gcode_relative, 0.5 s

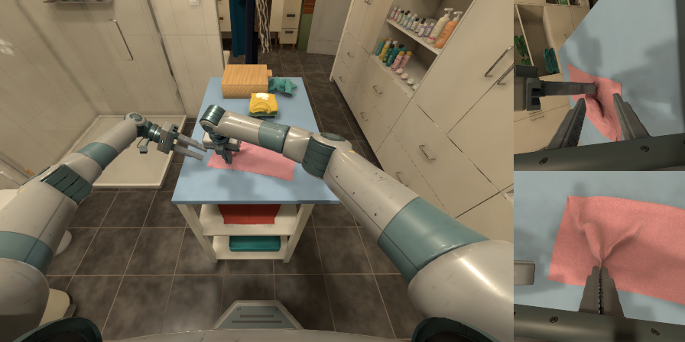R 700 120 28, 26 -4 -97, -14 -99 0, 3. L 711 226 60, -6 -86 -50, 4 50 -87, 50. Base. Head 0 50. Camera 134 3 638, 64 0 -77, 0 -100 0

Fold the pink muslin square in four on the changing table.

T1 G91 G1 X-1.6 Y3.0 Z23.1 A0.0 B0.0 C0.0 S4.1
